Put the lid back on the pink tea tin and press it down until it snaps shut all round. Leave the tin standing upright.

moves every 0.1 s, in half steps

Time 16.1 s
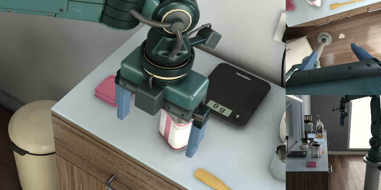C546 R513636363500600500583500444110

hold
R496504512
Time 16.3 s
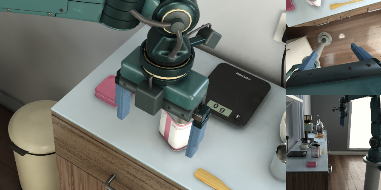C546 R513636363500600500583500444110

R493512531
R490522554
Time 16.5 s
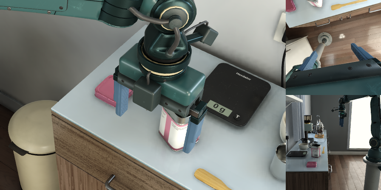C546 R512638367500600500583500444110

R487530573
R484536587
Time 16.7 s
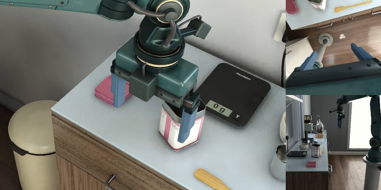C546 R510641375500600500583500444110

R482538597
R481540599
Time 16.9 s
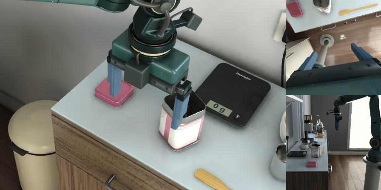C546 R508645385500600499583500444110

R480540602
R482540601
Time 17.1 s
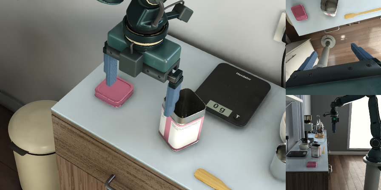C546 R506649395500600499583500444110

R482540601
R481540599
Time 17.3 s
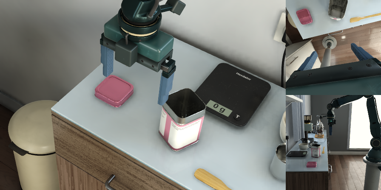C546 R504654405500600499583500444110

R480540602
R482544601
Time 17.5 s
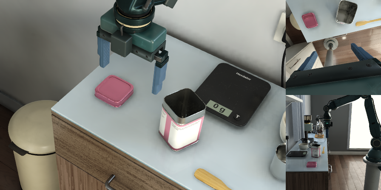C546 R502658416500600499583500444110

R483548598
R483554594
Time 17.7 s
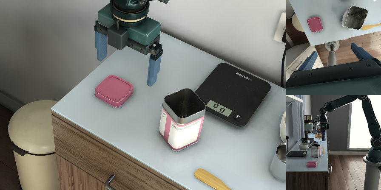C546 R501663426500600499583500444110

R483560589
R484568585
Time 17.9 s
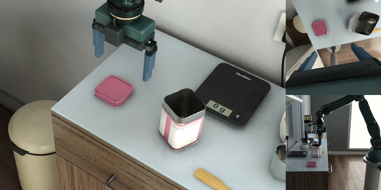C546 R499669435500600499583500444110

R485576578
R488582570
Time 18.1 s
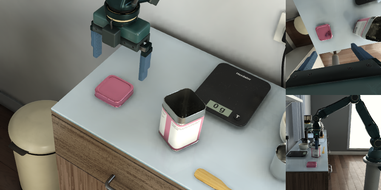C546 R497677443500600499583500444110

R488588564
R489584552
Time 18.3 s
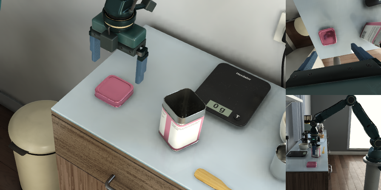C546 R496686449500600499583500444110

R494576542
R496564532
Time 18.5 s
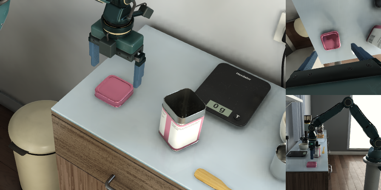C546 R496694453500600500583500444110

R497552523
R496530512
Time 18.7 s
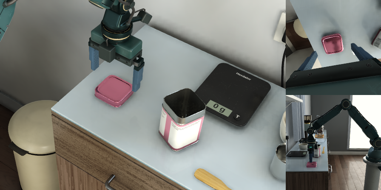C546 R495699455500600500583500444110

R498512505
hold
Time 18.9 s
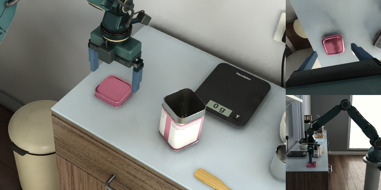C546 R495699455500600500583500444110

R500500500
hold
R500504500
R502518499
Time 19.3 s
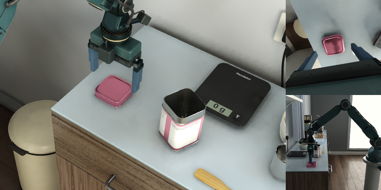C546 R495700455500600500583500444110

R502534499500500500488
R499542498
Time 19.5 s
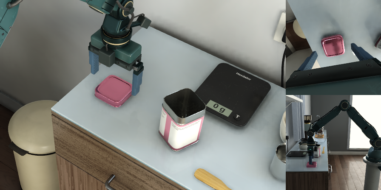C546 R495703455500600500583500444110

R499542498
R500532500
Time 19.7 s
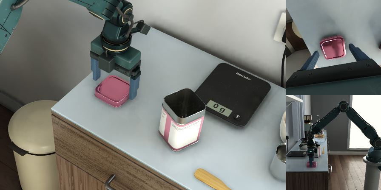C546 R495707455500600500583500444098

R500522500
R500510500
